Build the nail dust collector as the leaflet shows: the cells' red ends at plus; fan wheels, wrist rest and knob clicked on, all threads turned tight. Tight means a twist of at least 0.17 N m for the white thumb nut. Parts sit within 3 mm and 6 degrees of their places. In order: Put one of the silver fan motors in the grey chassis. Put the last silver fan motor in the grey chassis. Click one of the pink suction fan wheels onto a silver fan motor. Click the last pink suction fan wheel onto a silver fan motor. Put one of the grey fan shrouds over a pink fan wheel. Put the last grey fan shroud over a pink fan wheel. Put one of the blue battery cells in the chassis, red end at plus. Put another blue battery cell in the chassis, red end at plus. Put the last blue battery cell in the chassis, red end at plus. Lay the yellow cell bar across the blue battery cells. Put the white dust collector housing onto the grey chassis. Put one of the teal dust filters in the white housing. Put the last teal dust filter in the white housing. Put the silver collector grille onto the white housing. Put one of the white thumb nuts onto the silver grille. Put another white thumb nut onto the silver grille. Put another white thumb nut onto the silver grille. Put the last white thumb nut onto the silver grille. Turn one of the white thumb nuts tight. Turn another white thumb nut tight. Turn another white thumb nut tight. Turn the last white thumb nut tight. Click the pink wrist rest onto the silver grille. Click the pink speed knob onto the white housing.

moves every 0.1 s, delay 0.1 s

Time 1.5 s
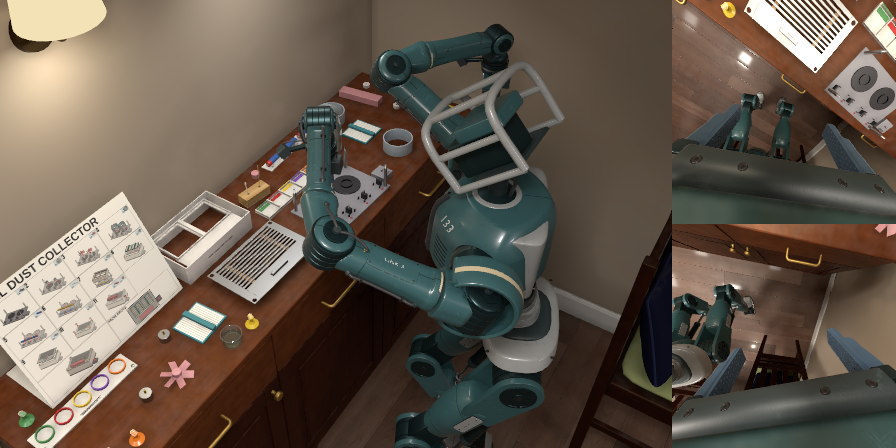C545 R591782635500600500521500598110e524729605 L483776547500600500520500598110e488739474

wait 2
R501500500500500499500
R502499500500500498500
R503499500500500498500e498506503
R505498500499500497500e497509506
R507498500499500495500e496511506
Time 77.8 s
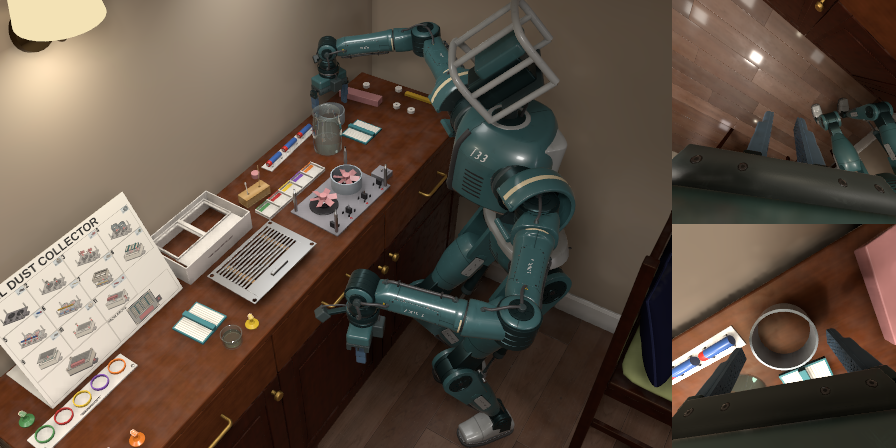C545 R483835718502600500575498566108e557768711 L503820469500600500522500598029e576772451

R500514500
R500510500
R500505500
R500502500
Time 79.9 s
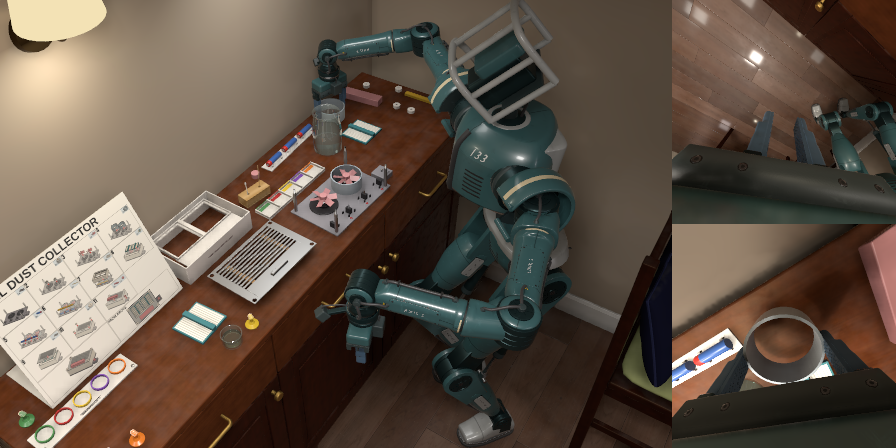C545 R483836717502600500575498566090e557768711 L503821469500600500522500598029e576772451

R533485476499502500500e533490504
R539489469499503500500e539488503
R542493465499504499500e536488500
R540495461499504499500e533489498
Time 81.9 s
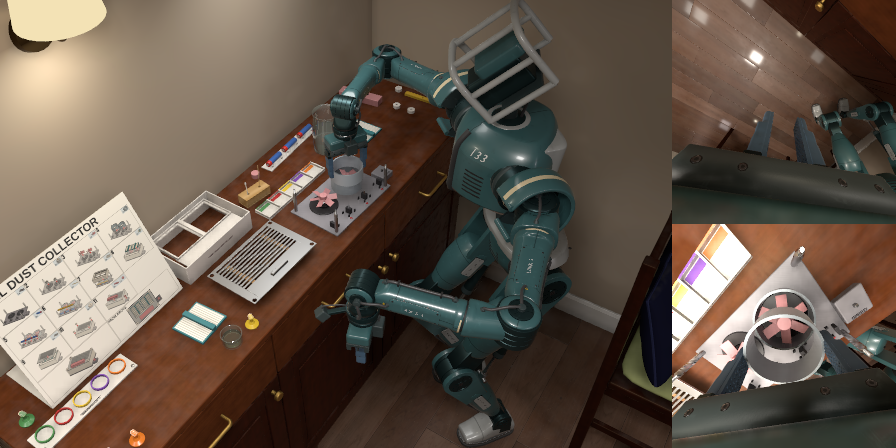C545 R495825627502600501590498543090e524778695 L503821469500600500522500598029e576772450

R466500468500502500500
R476502478
R486503488
R494501496
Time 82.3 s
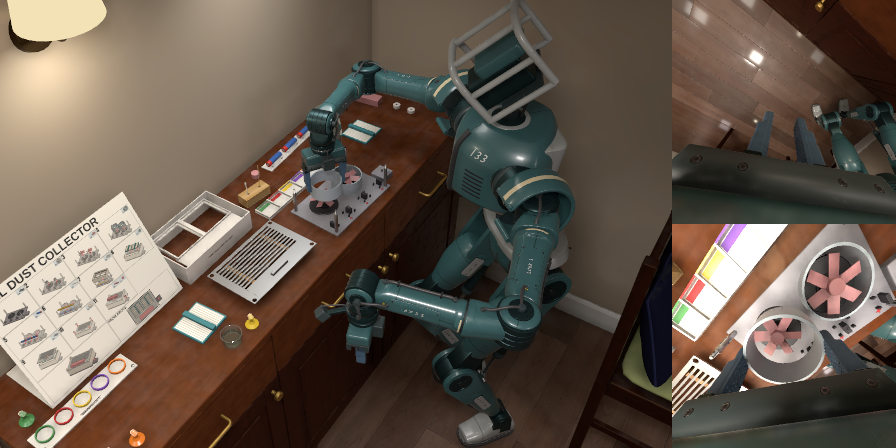C545 R481826613502600502591497540090e511780681 L503821469500600500522500598029e576772450

hold
hold
R500503501500500501500
R500506502
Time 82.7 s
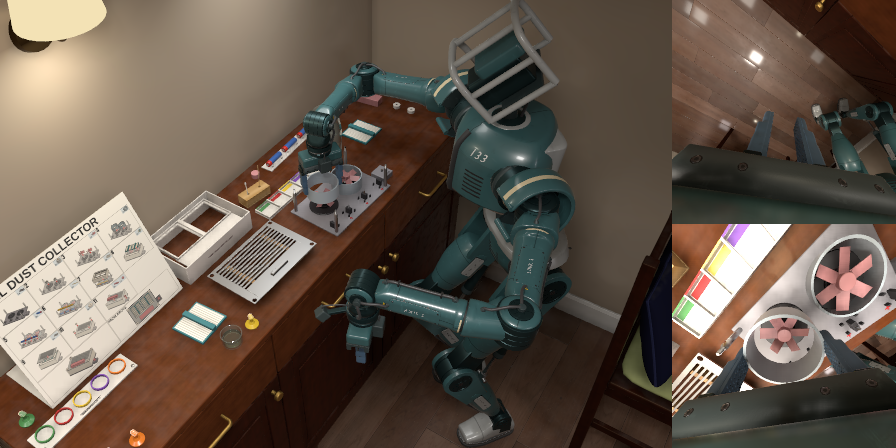C545 R480826612502600502591498540090e510781679 L503820469500600500522500598029e576772450

R500508501
R500510500
R500513500
R500515500
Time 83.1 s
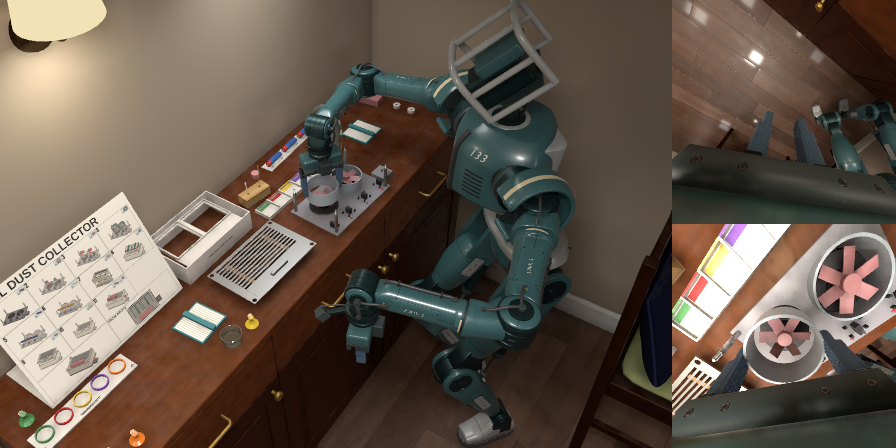C545 R480829612501600502591499540090e511782680 L503820469500600500522500598029e576772450

R500515500
R500514500
R500511500
R500508500
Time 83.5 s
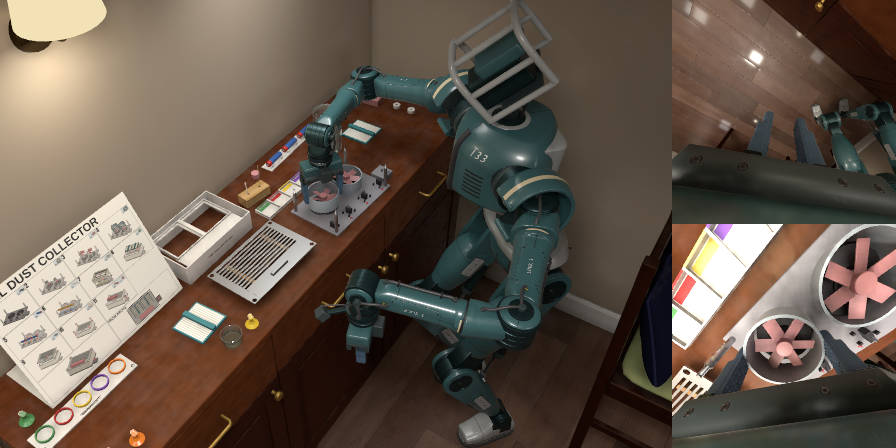C545 R480836612501600502591498541090e511784680 L503821469500600500522500598029e576772450

R500505500
R500504500
hold
hold
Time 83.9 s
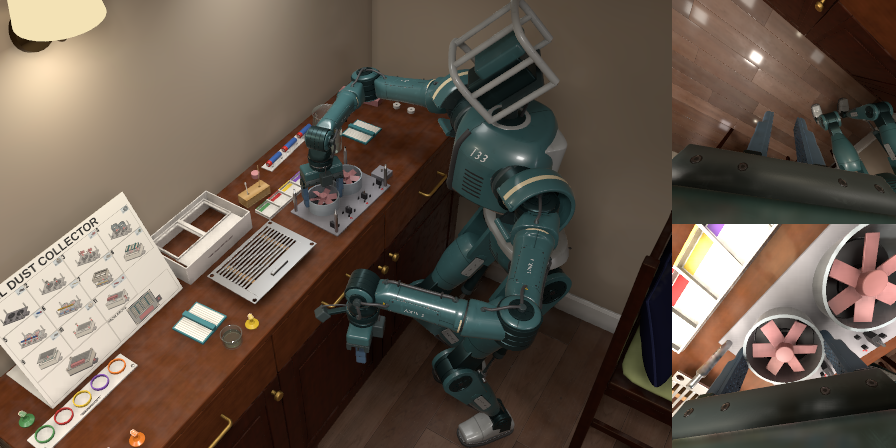C545 R480838612501600501591499541090e511785680 L503820469499600500522500598029e576772450

R500501500500500500511
hold
hold
hold
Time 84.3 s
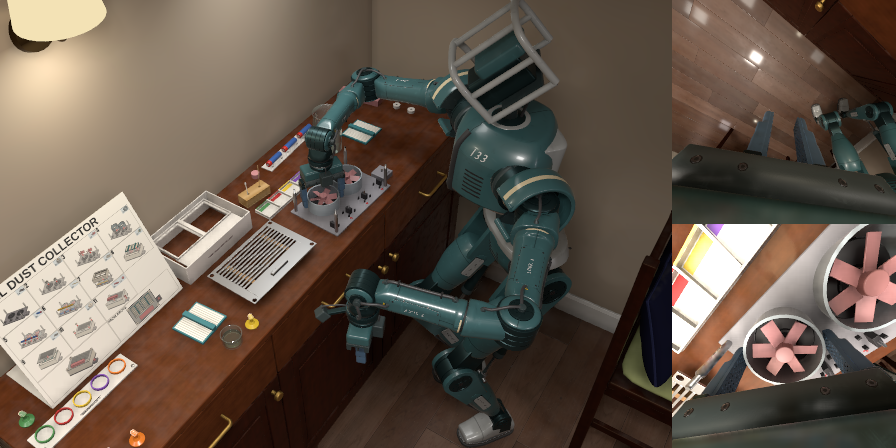C545 R480839612501600501591499541101e512785680 L503821469500600500522500598029e576772450

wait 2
R500493500
R500485500
R500475500
R499469502500501500460
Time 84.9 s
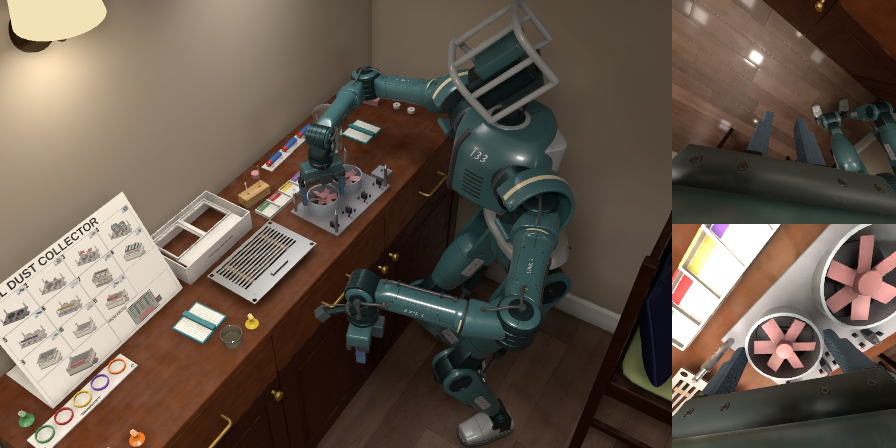C545 R480834612501600501591499540101e511783680 L503820469500600500522500598029e576772450

R494474508500505500460
R488486517500509500460
R479496529500515500460
R472503538500521500460
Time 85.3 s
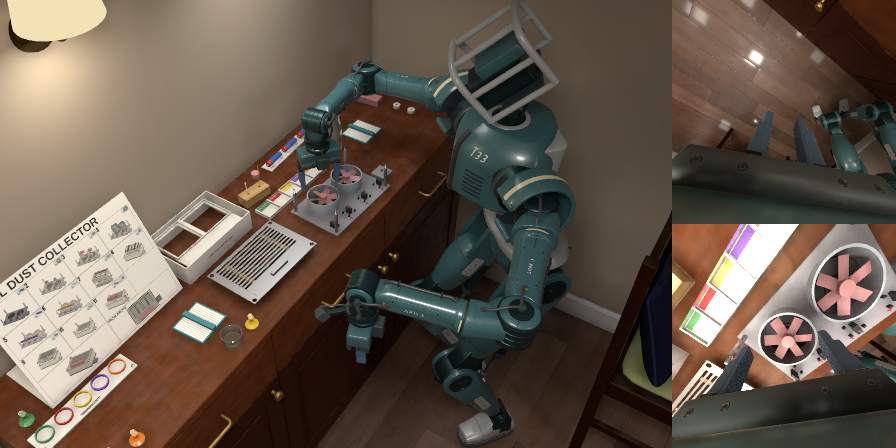C545 R477825616501600501594499534083e512780682 L503821469500600500522500598029e576772451

R468509543500524500460
R467511544500524500467
R467513545500524500500
R468513545500523501500
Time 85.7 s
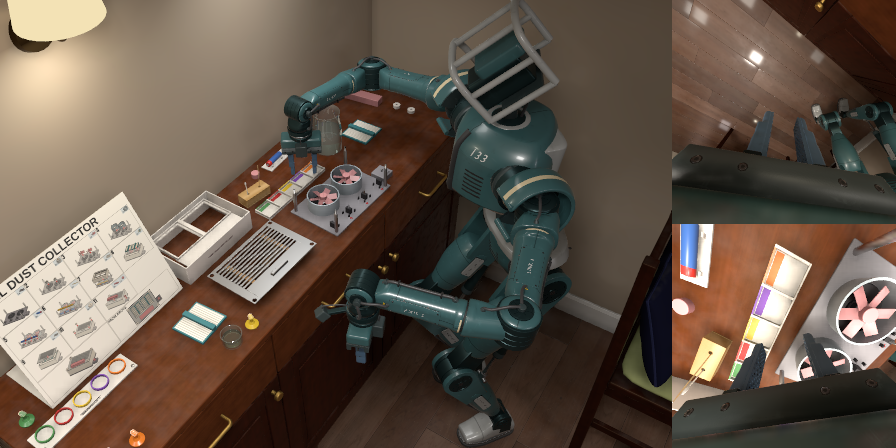C545 R462829636502600501600498496042e516780687 L503820469499600500522500598029e576772451

R467513543500522501500
R466512542500522500500
R467511539500519500500
R471509534501516501500
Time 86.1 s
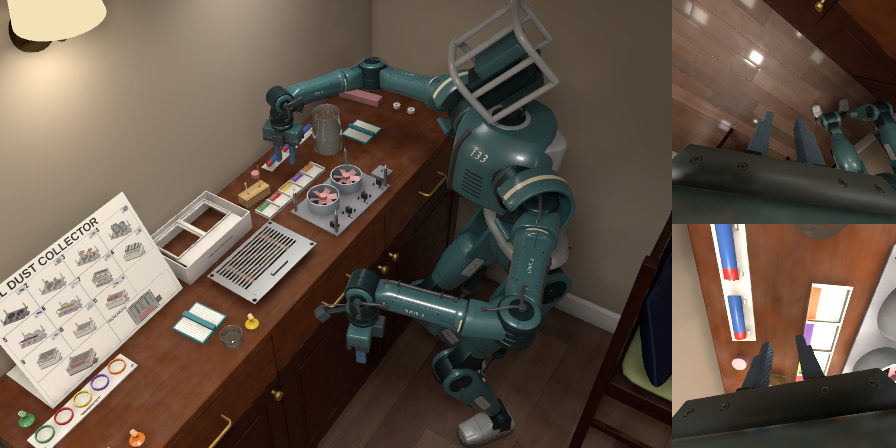C545 R449834652502600500594498467032e516781686 L503820469499600500522500598029e576772451

R479507525501512501500
R487505516500508501500
R494502507500504501500
hold
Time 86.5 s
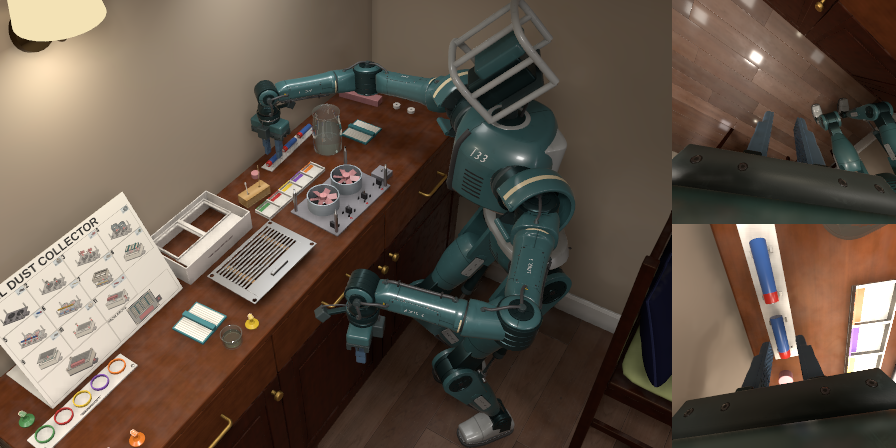C545 R440837664502600500586499449032e512782682 L503821469500600500522500598029e576772451

hold
hold
R500503500
R501507500
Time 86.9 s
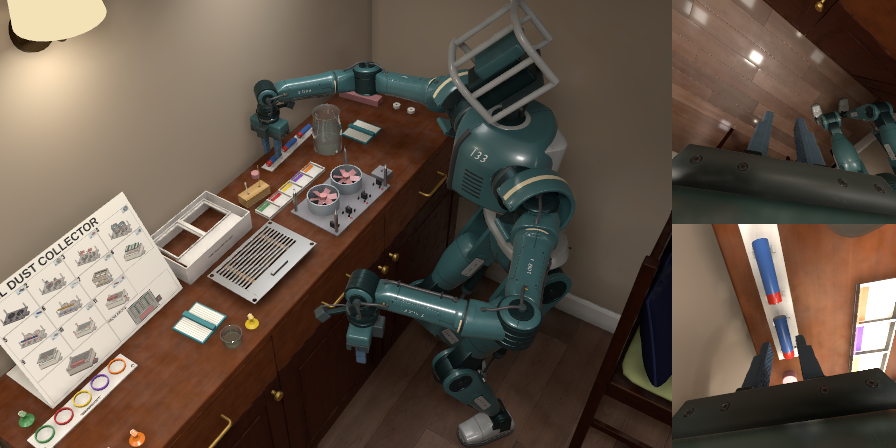C545 R439837664501600500586499448032e512782682 L503820469500600500522500598029e576772451

R501511500
R501512500
R500511499
R499509499
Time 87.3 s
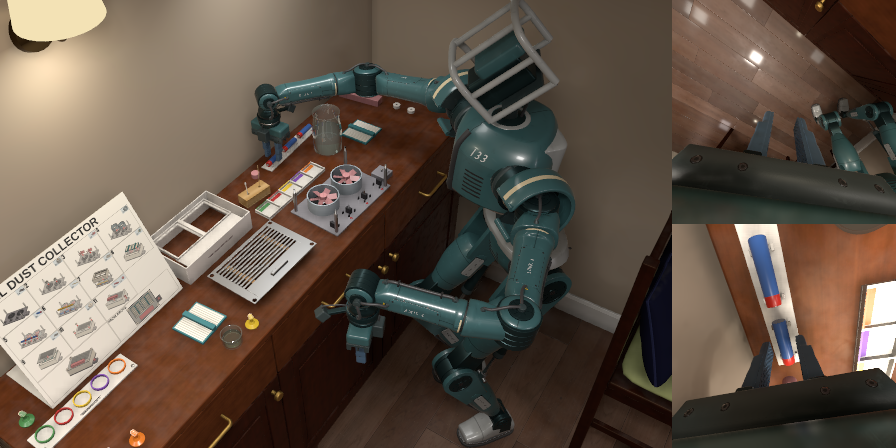C545 R440841664501600500586499448032e513783682 L503820469500600500522500598029e576772450

R500505500
hold
hold
R500500500501500500468
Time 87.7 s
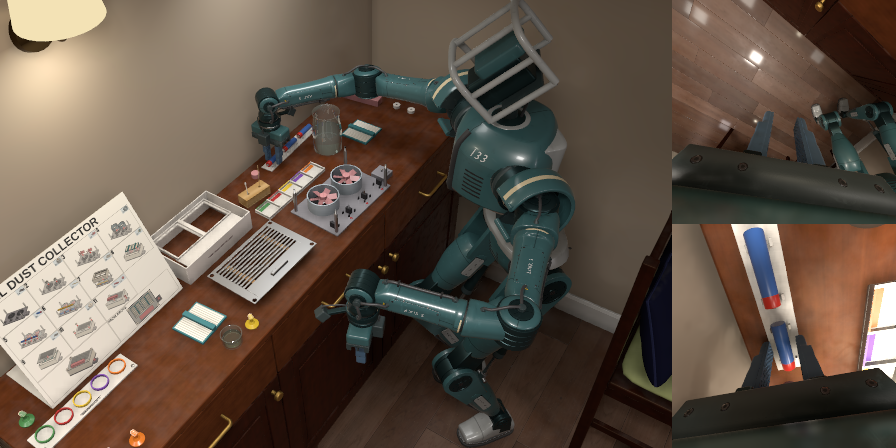C545 R440844664501600500586499449032e512784682 L503820469500600500522500598029e576772450

hold
hold
hold
hold
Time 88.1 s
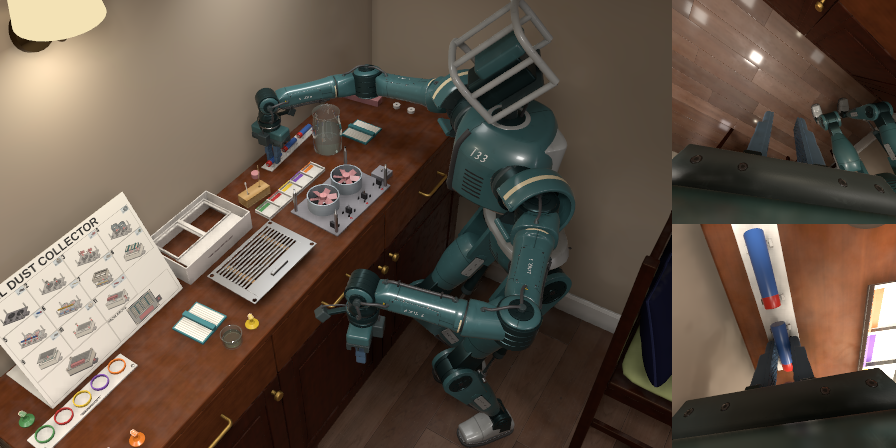C545 R440844664501600501586500449017e512784682 L503820469500600500522500598029e576772450

hold
hold
hold
R500493500
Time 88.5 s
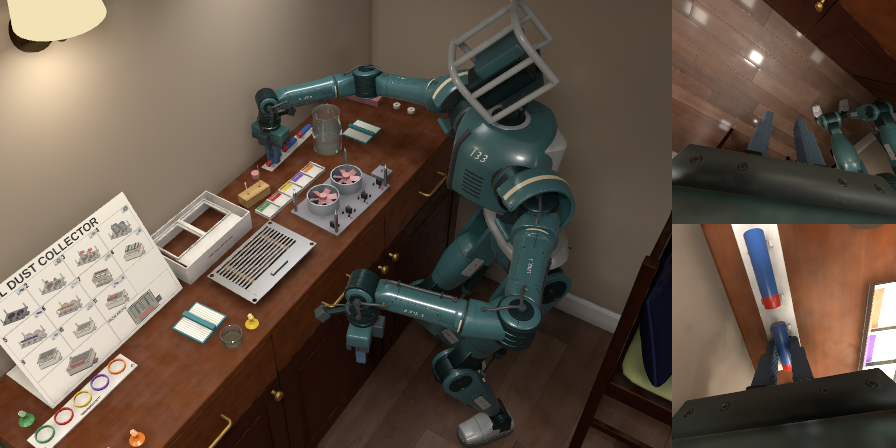C545 R440844664501600501586500449017e512784682 L503820469500600500522500598029e576772450

R500486499
R504478495499495500500
R508474489499487500500
R516475479500474500500e506488510
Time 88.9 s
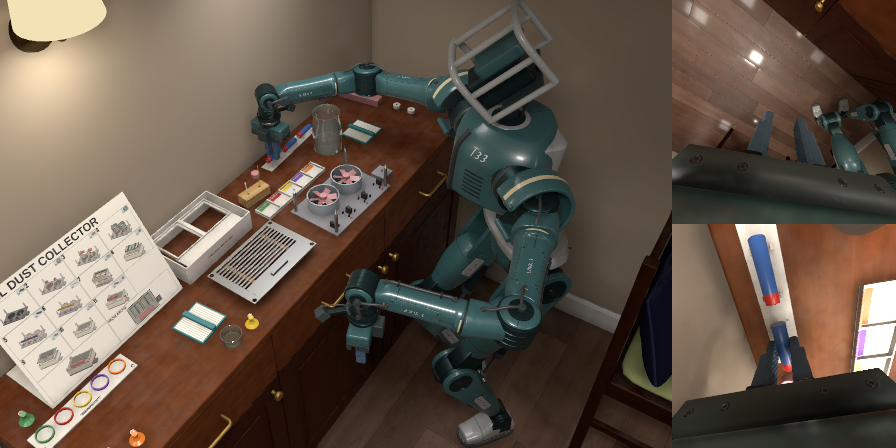C545 R440838663501600501587499451017e513782683 L503821469500600500522500598029e576772450

R523478470500462499500
R527483466500456499500
R527487465500455499500
R527489464500454500500
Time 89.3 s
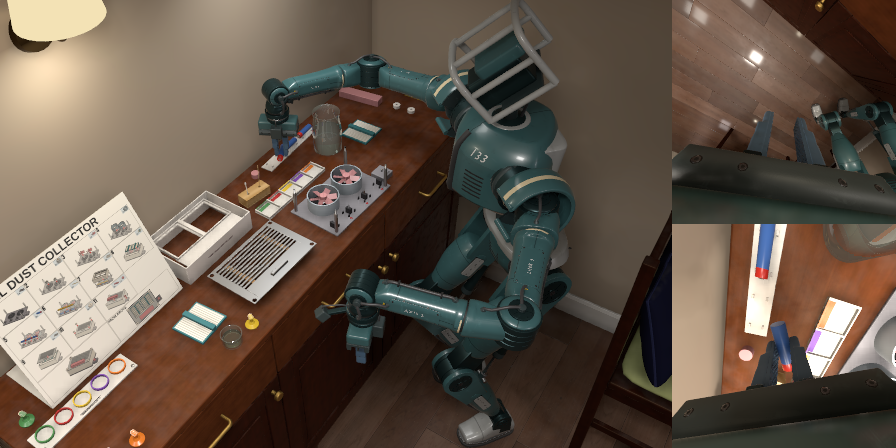C545 R449829652501600501600499500017e515778687 L503821469500600500522500598029e576772450

R527490464499454500500
R527492464499454499500
R526493465500455499500
R526493464500455500500
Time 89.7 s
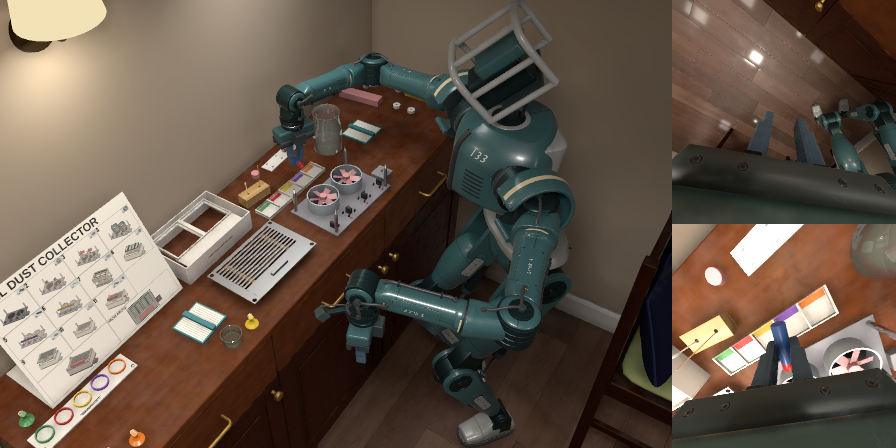C545 R461824637501600501577499564017e516778687 L503820469500600500522500598029e576772451

R527493465500455500500
R527494465500455500500
R527495465500454499500
R527496464500454499500
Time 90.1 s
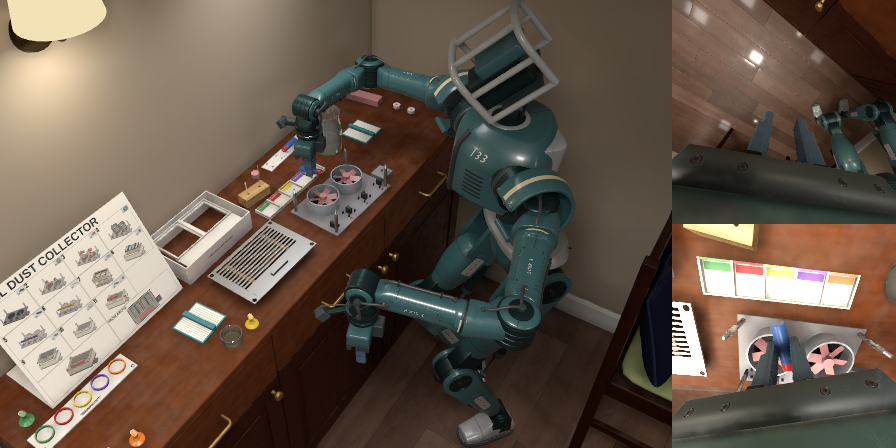C545 R473821621500600501519499598017e513778684 L503820469500600500522500598029e576772451

R527497465500455500500e488498483
R526499466500455500500e488498482
R525501466500456500500e488501481
R522507471500463500500e490505482
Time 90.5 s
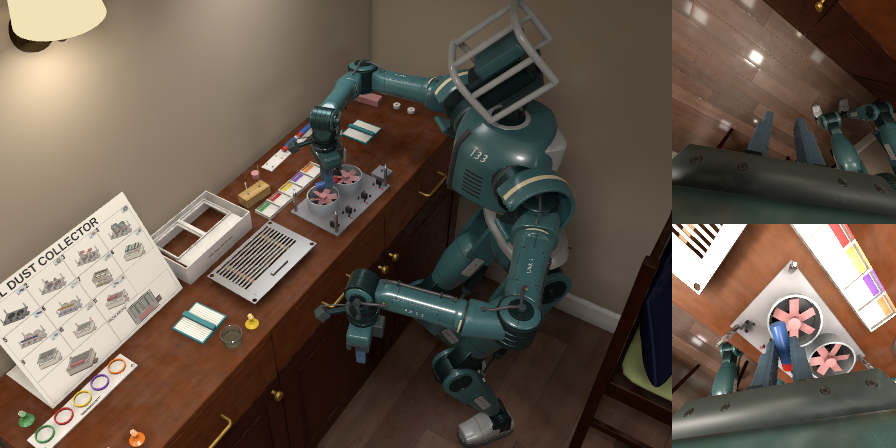C545 R486820604500600502445499583017e506778674 L503820469500600500522500598029e576772450

R517513478500472500500e493505487
R509523488499484499500e498510494
R503530496
R500527500500500500500
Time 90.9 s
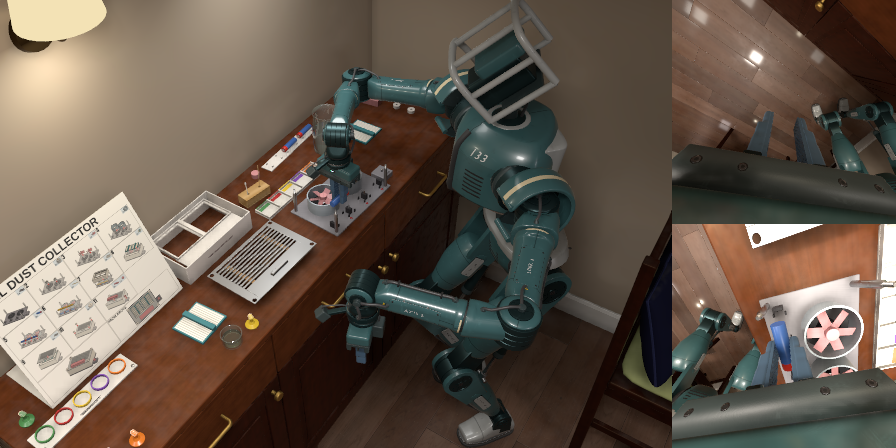C545 R492826597501600501420500559017e505780670 L503821469500600500522500598029e576772451

R500518500
R500508500
R500503500
hold
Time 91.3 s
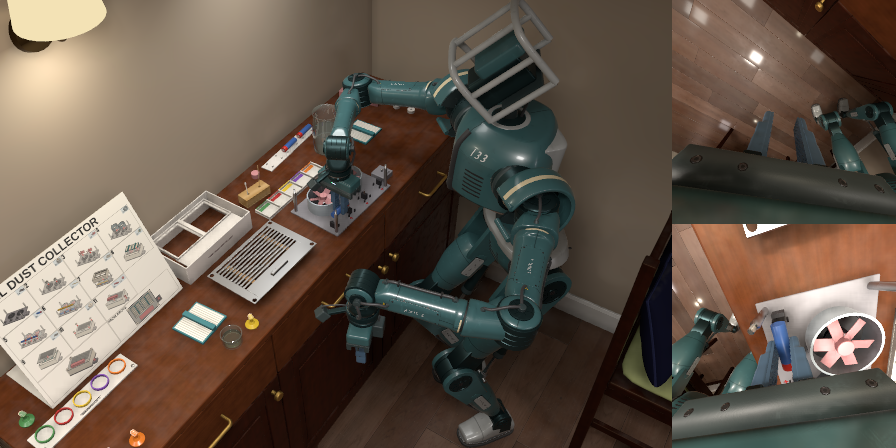C545 R492834597501600501419500559017e505784671 L503820469500600500522500598029e576772451

hold
R500504500
R500509501
R500509500
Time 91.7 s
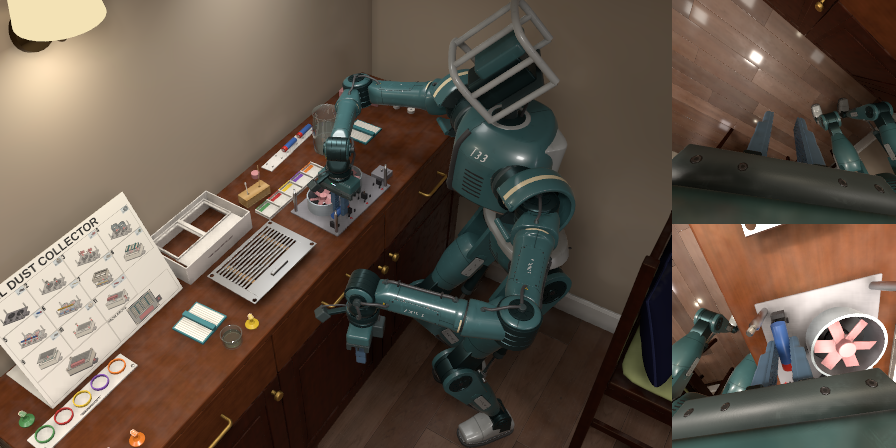C545 R492836597501600501419500559017e505784671 L503820469500600500522500598029e576772451

R500506500
R500504499
R499504499
R499504499
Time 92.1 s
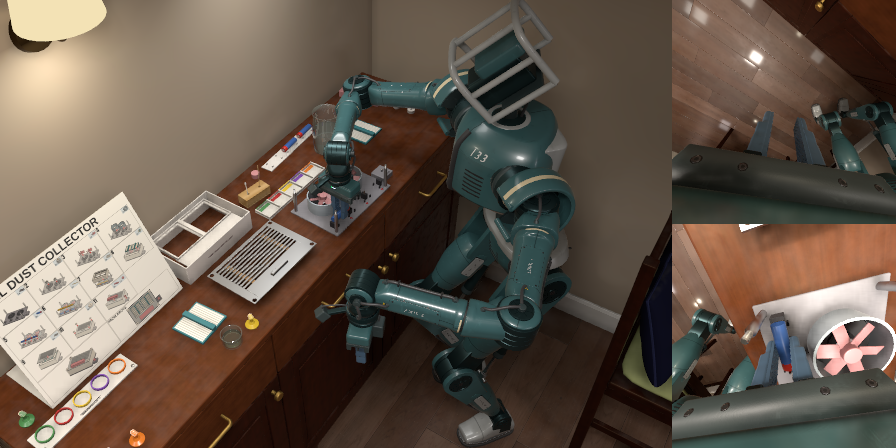C545 R492838596501600501420500559017e506786671 L503820469500600500522500598029e576772451

R499505499
R500506499
R500506500
R500506500
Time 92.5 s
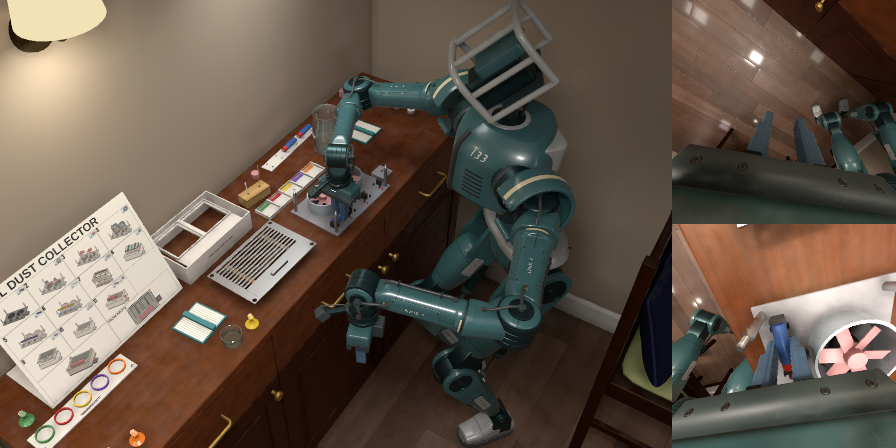C545 R492841596501600501419500559017e506787670 L503820469500600500522500598029e576772451

R499506500
R500504500501500500500
hold
hold
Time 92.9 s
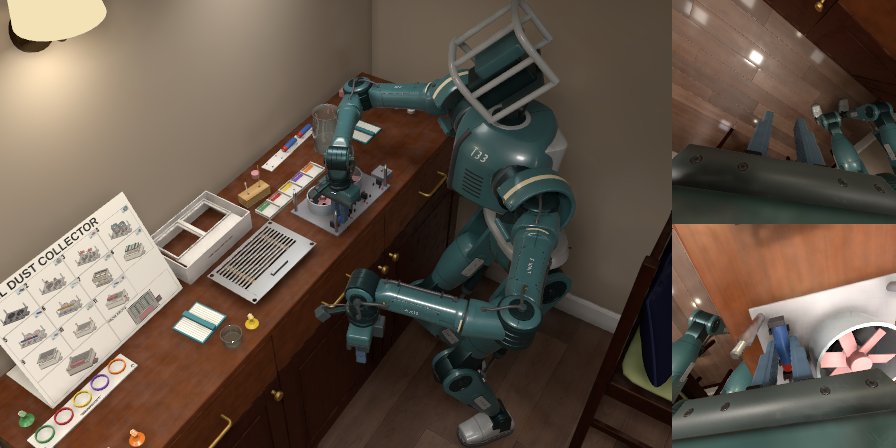C545 R492842596500600502420499559017e506787670 L503820469499600500522500598029e576772451

R500502500500500499510
R500502500500500499508
hold
hold
hold
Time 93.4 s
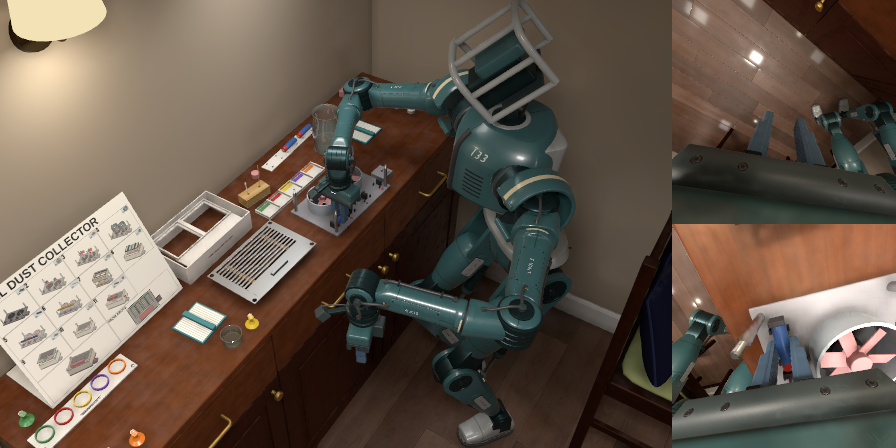C545 R492842596501600501420500559017e506787670 L503820469499600500522500598029e576772451

hold
R500500500
hold
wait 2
R500494500
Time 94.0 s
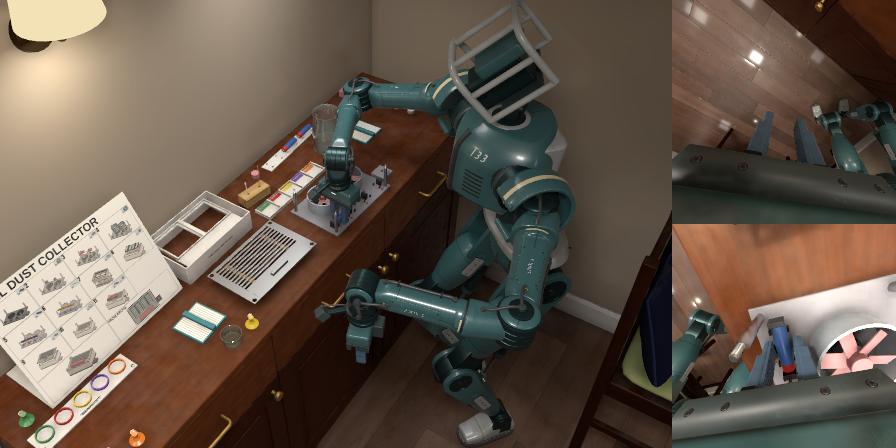C545 R492843596501600502420500559025e506788670 L503820469500600500522500598029e576772450

R500486500
R500475500
R499467501500501501507
R497468507500508500500
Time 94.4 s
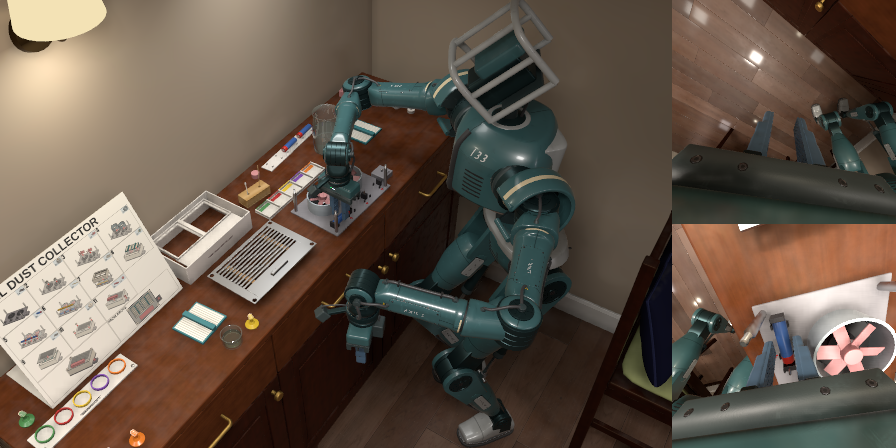C545 R492837596501600502420500559025e505785670 L503820469500600500522500598029e576772451

R493474516500517500500
R487481528500529500500
R482486538500538500500
R480491542500543499500
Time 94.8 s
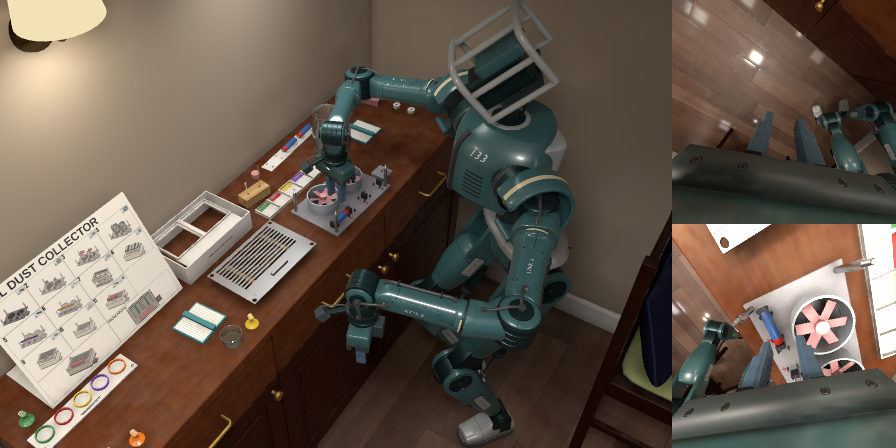C545 R489825603501600502437499578032e507780675 L503821469500600500522500598029e576772451

R480494543500544500500
R480496543500544500500
R479496543500544500500
R480498543500544500500
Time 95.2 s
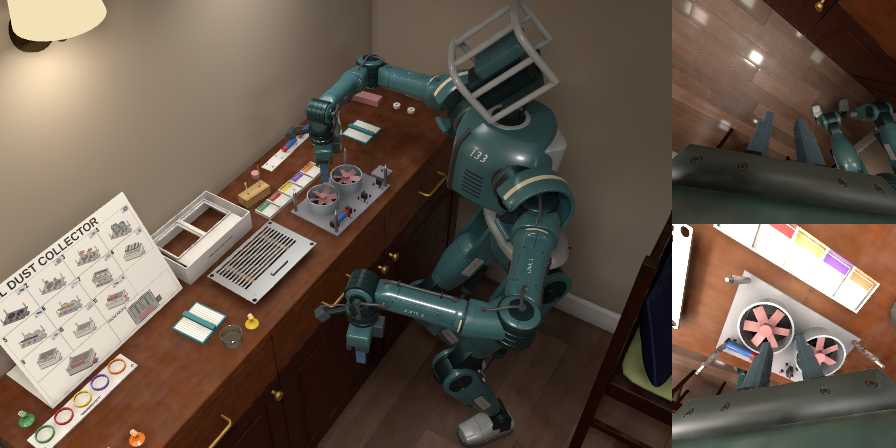C545 R480822622501600501498499600032e516778687 L503820469499600500522500598029e576772451

R480499543501544500500
R480500543501544500500
R480500543500544500500
R480500542500544500500
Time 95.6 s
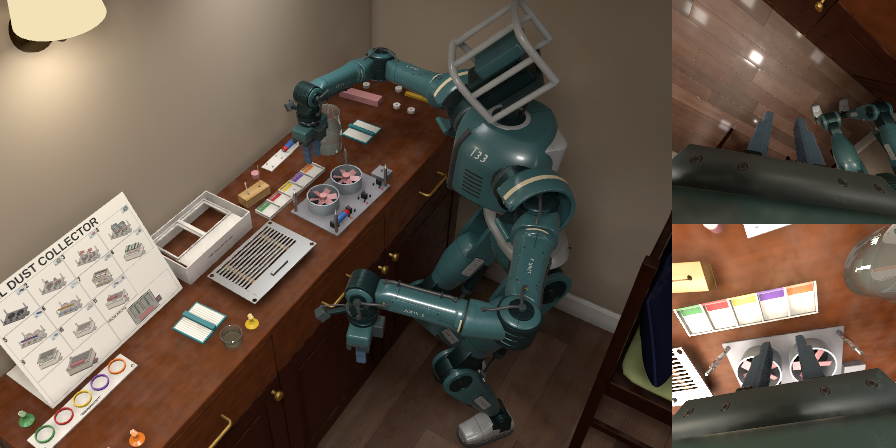C545 R471821640502600501561498580032e522777694 L503820469499600500522500598029e576772451

R480500543501544500500e508495507
R480502543501544500500e506496505
R480503542500544501500e505498504
R480505542500543500500
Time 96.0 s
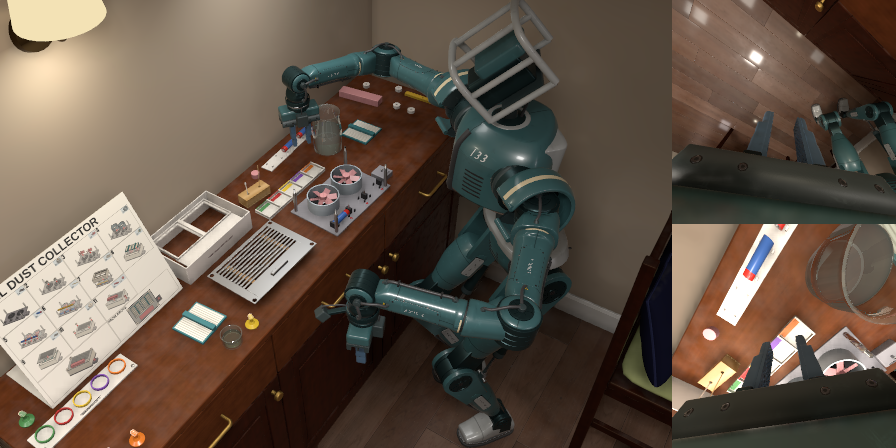C545 R462822659502600501597498524032e526775697 L503820469499600500522500598029e576772451

R480507542501543500500
R481511537501538500500
R484515531501531500500
R489523519501518501500
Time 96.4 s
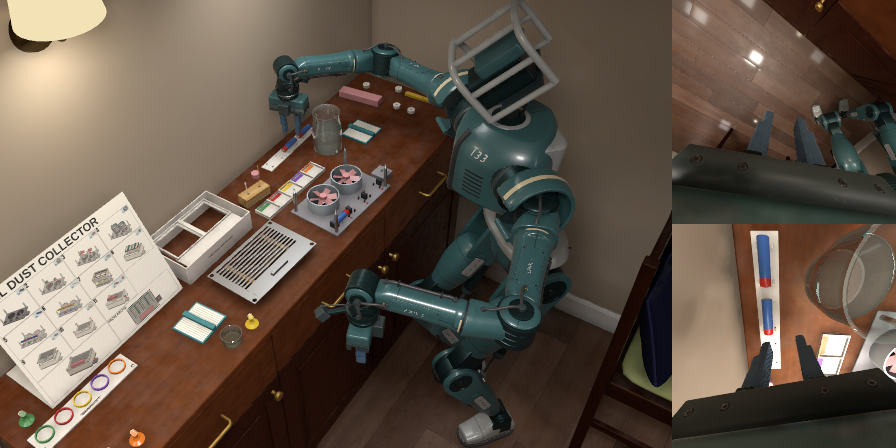C545 R453825676502600500593498463032e525776696 L503820469499600500522500598029e576772451

R494528508500506501500
R498524502
R499517500
R500509499
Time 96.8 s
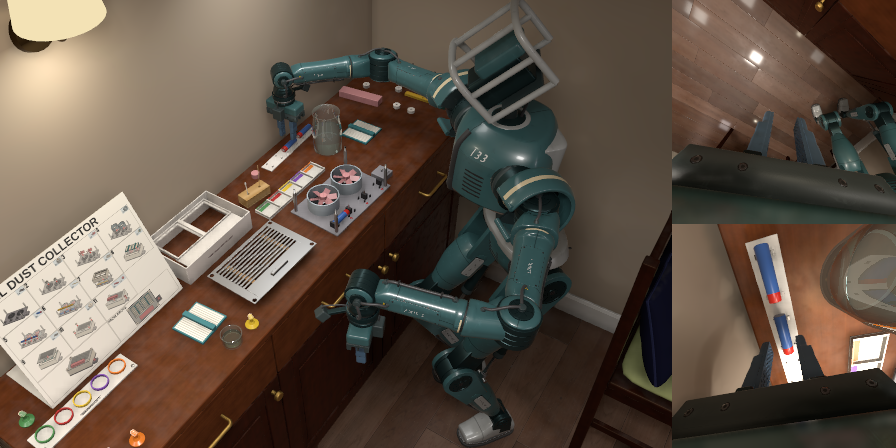C545 R450835682502600500585498448032e524779695 L503820469500600500522500598029e576772451

R500503499501500500500
hold
hold
R501503500
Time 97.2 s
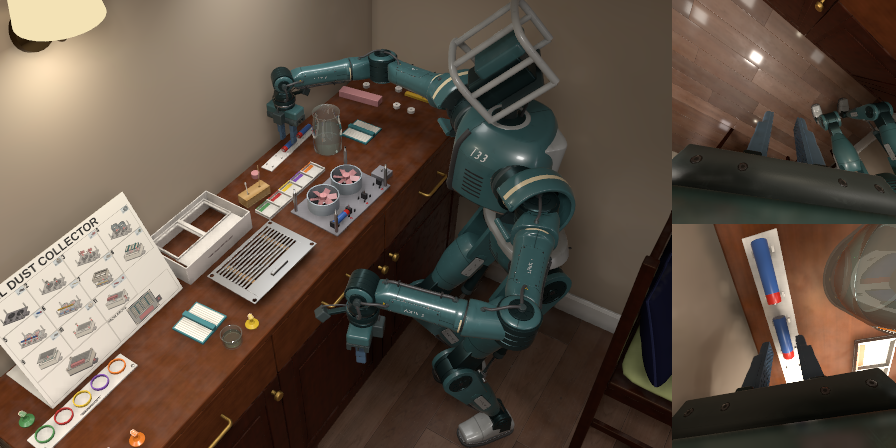C545 R450838681502600501585499448032e524779695 L503820469500600500522500598029e576772451

R501506500
R501510500
R500512500
R500511500
